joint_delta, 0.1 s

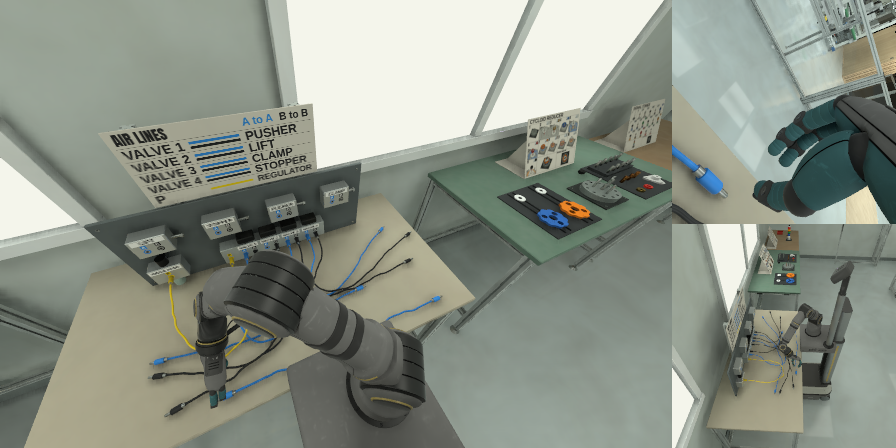R joints -55 37 -9 107 53 66 -167, 210 350 95, -4 30 -95, -99 9 7, 23, tips 13 22 104, 20 57 105, 5 57 105. Torso joints 585. Base. Camera 13 128 759, 64 -28 -72, -40 -92 0

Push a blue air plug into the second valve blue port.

R522596536447492488444500t500499500i500500500m499500500 B500500500
